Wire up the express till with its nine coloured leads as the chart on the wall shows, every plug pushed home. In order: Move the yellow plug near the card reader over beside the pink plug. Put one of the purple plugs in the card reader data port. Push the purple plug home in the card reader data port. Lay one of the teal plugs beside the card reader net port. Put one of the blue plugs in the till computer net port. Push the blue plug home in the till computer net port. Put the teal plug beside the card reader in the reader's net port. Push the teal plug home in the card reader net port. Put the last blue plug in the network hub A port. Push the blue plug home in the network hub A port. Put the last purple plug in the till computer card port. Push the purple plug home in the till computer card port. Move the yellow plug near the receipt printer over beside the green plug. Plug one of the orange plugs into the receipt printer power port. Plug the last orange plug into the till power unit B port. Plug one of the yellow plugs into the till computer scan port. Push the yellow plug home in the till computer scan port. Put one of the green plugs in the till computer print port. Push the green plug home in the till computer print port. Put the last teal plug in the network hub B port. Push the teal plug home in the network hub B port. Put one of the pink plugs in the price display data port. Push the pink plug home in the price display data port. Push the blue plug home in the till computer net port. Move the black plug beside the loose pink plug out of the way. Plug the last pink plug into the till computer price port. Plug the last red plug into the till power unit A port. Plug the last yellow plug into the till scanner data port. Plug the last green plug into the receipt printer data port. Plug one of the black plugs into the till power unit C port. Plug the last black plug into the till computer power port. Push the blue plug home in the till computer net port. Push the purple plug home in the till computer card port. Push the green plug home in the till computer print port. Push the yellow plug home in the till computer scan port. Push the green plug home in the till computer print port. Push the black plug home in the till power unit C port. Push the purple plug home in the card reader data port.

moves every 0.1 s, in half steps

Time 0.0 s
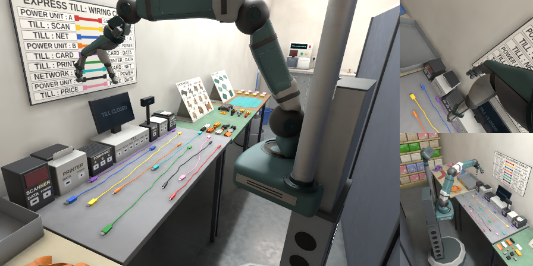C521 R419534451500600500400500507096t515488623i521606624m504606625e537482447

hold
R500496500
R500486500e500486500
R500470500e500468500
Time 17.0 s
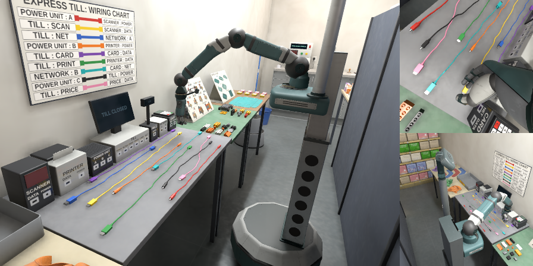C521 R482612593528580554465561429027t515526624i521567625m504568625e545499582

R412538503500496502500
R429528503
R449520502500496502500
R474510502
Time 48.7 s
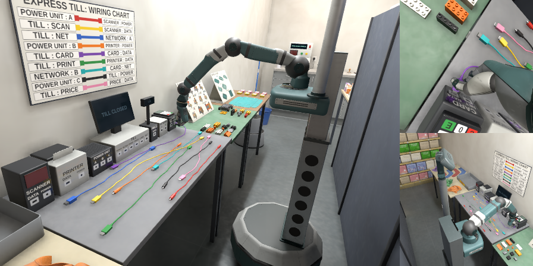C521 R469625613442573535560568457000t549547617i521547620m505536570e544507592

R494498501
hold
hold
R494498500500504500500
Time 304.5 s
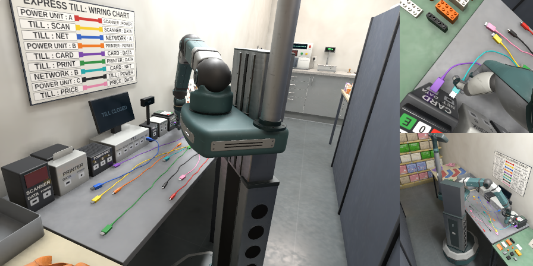C521 R469627602445575538568566468000t549552613i520536612m505537570e491507528

hold
hold
hold
Ri500508505
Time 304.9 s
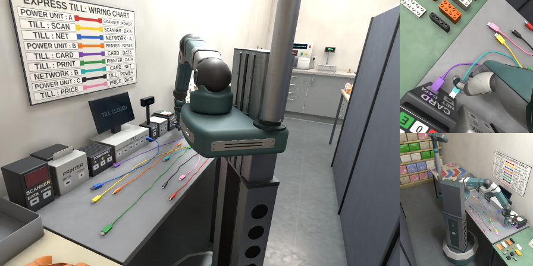C521 R469627602444574538568567470000t549552613i520536612m505537570e491506527

hold
Ri501508505
Ri501506504
Ri501501502
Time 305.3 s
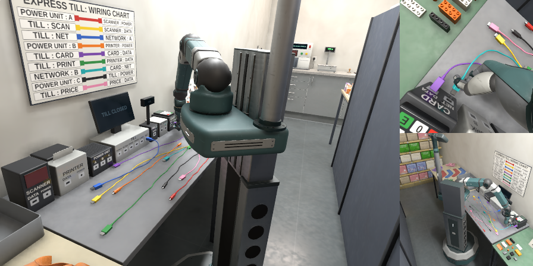C521 R469627602445574538568567470000t548554611i520547619m505537570e491506527

Ri500498500
hold
Ri500498500
hold
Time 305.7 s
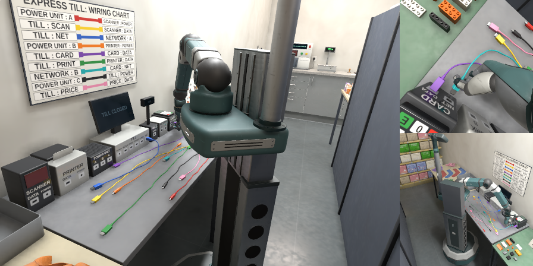C521 R469627602445574538568567470000t548554612i520547620m505537570e491506527

hold
hold
hold
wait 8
Ri500493495
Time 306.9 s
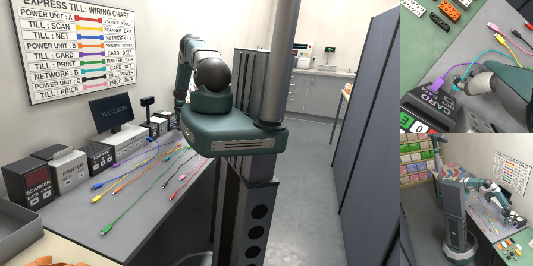C521 R469627602445574538568567470000t548553612i520547620m505537570e491506527

Ri499490492
Ri499489491
Ri498489491
Ri500493495
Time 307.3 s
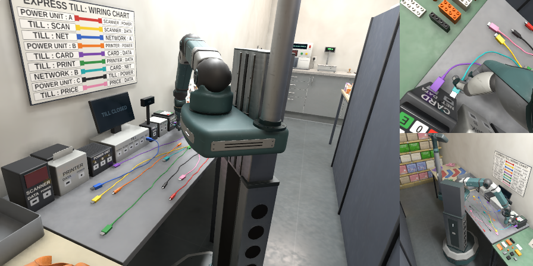C521 R469627602445574538568567470000t549551613i520536612m505537570e491506527

Ri500499501
hold
hold
Ri500507505
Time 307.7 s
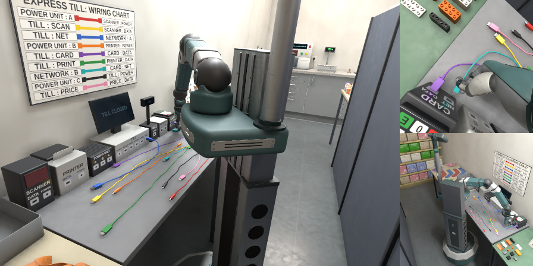C521 R469627602445574538568567470000t540556613i520537614m505537570e491506527

hold
hold
R511494493
R519488487498500499500
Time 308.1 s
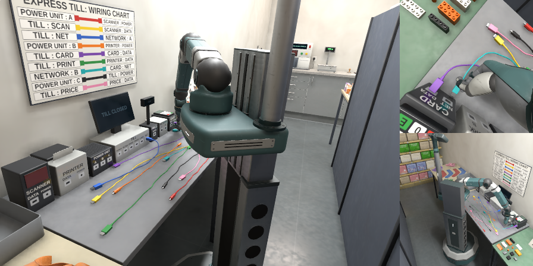C521 R469627602445574538568567470000t540556613i520543618m505537570e492505527

R520478481491498498500
R512472474487496497500
R508470473484494496500
R508472475484494496500
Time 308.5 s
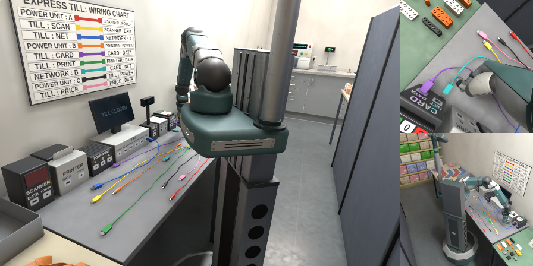C521 R473621596446579529571562466000t540556613i520543618m505537570e493500526

R504482484
hold
R500500500
hold
hold
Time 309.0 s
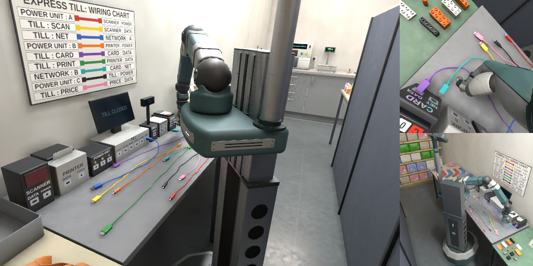C521 R473620594446580527572560465000t540556613i520543618m505537570e494498525

hold
Rt500498504i501502502
Rt505498502
hold
Rt506500499
Rt505501499
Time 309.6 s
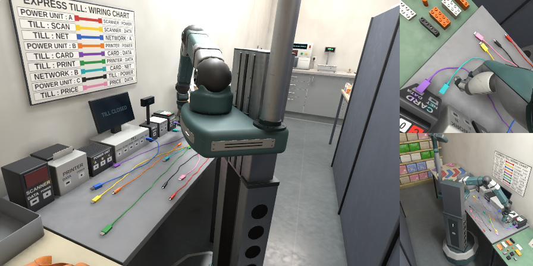C521 R473620594446580527572560465000t545554615i521545620m505537570e494498525

Rt505501499
Rt505501499
Rt505500498
hold
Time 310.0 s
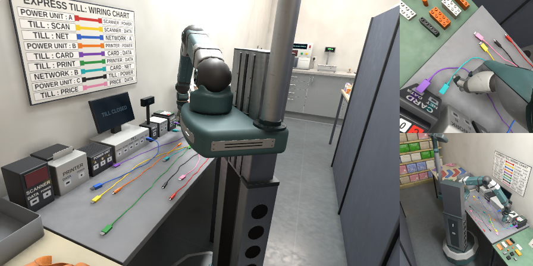C521 R473620594446580527572560465000t551555613i521545620m505537570e494498525

Rt502500499
hold
hold
R486516512498498500500
